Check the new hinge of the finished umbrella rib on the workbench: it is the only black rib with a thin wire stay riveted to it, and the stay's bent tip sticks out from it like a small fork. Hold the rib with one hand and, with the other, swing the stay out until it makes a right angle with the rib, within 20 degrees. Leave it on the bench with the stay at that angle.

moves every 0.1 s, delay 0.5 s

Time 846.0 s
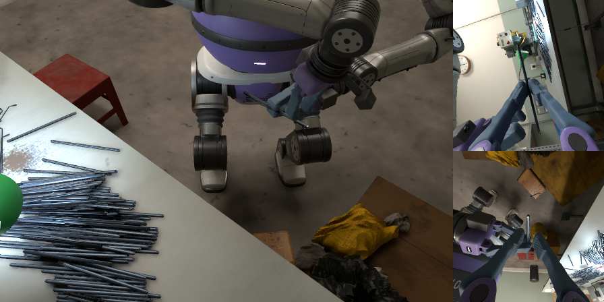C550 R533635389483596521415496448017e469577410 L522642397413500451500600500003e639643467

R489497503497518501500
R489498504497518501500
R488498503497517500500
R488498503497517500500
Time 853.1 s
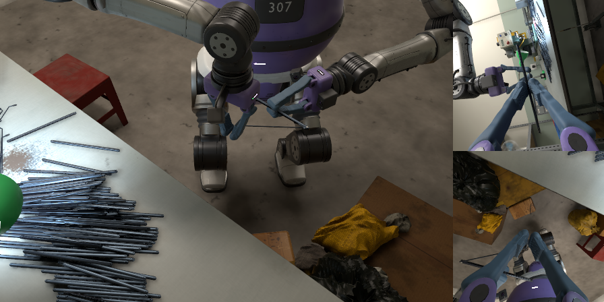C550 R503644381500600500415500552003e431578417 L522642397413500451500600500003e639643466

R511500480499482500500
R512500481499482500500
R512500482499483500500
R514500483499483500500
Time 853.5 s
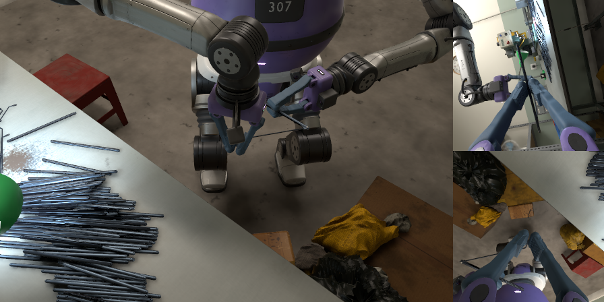C550 R505643371500600500404500527002e437579414 L522642397413500451500600500003e639643467

R515499484500483500500
R515500486500483500500
R514500488499485500500
R512500491499488500500
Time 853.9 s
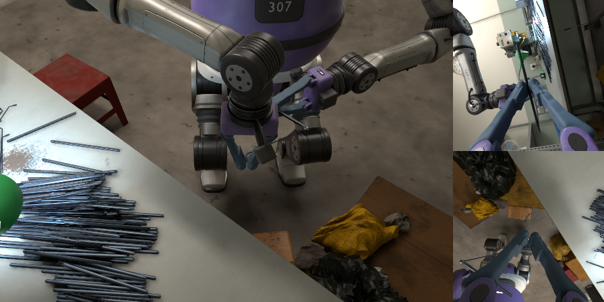C550 R510644363500600501400500500002e446580412 L522642397413500451500600500003e639643467

hold
R502500499
R500500500
R500500500500500500517
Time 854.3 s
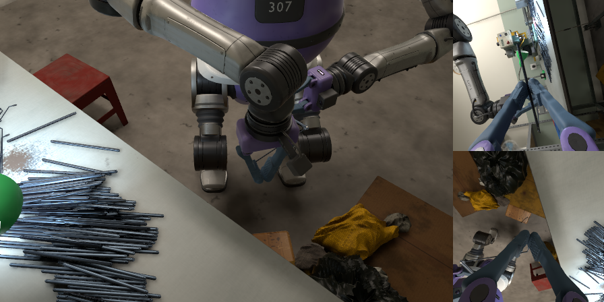C550 R516644356500600501403500474000e457581410 L522642397413500451500600500003e639643467

R499496500
R499490501500501500500
R496490504500505500500
R493496506500508500500
R491500507500509500500
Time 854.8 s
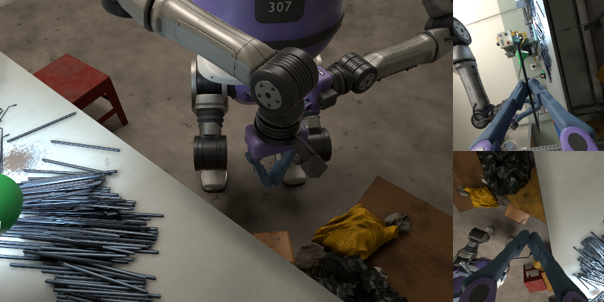C550 R519643354500600500406500467000e461581409 L522642397413500451500600500003e639643467

R491500507500509499500
R492503506500508499500
R494508505500506500500
R497511503
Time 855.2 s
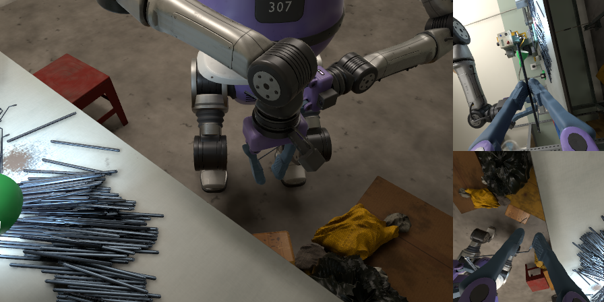C550 R517640356499600500404499473017e458580410 L522642397413500451500600500003e639643467

R499510501501501500500
R499507500
R500503500500500500500
hold
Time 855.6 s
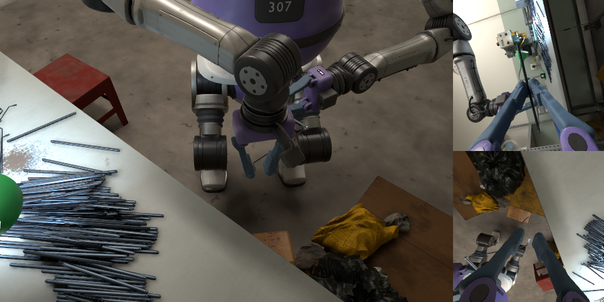C550 R514642358500600499401500485017e453580410 L522642397413500451500600500003e639643467

R500500500
R500500499500500500491
hold
hold
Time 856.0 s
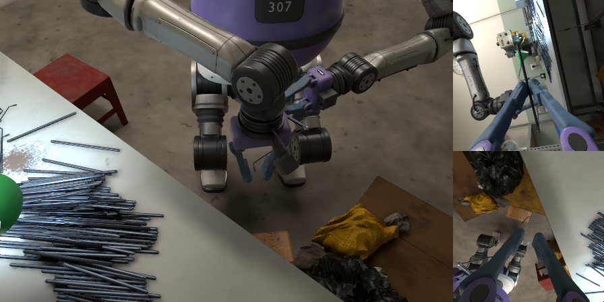C550 R513645359500600500401500486017e453581410 L522642397413500451500600500003e639643467

hold
hold
R502500499500498500500
R504500497500496500500
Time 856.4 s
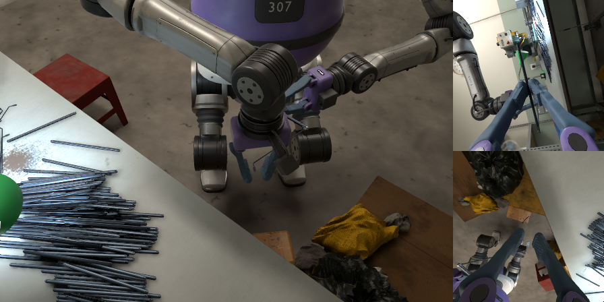C550 R513645358500600500401500486017e453581410 L522642397413500451500600500003e639643467

R505500495500494500500
R506500494500493500500
R507500494500493500500
R508500495500493500500
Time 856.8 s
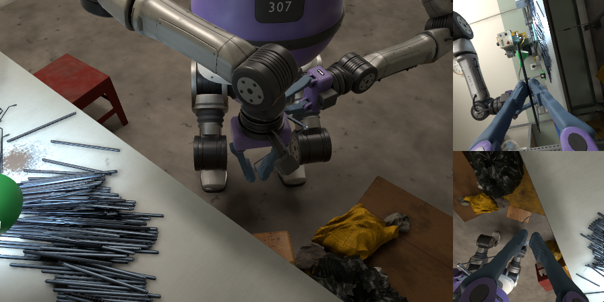C550 R514645358500600500401500484006e453582410 L522642397413500451500600500003e639643467

R508500495500493500500
R507500495499493500500
R505500496499495500500
R503500498500496500500
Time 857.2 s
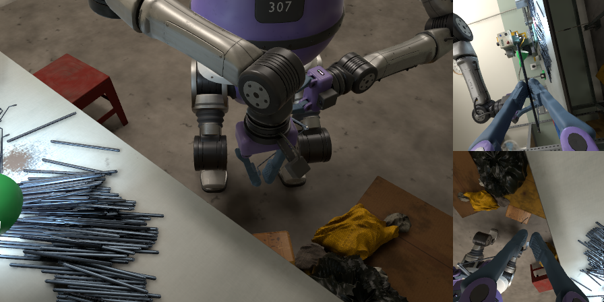C550 R516645356500600500403500475006e458582410 L522642397413500451500600500003e639643467

R502500499
hold
hold
R500501500500500500512
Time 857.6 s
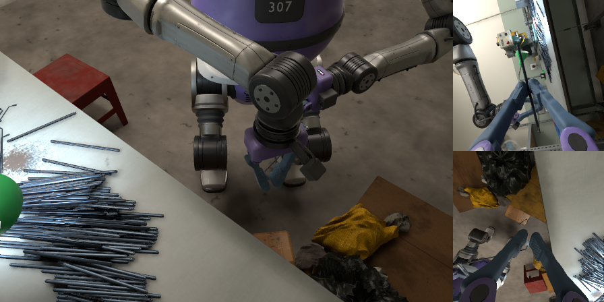C550 R519645354500600500406500465006e462582409 L522642397413500451500600500003e639643467

hold
R500500500
hold
hold
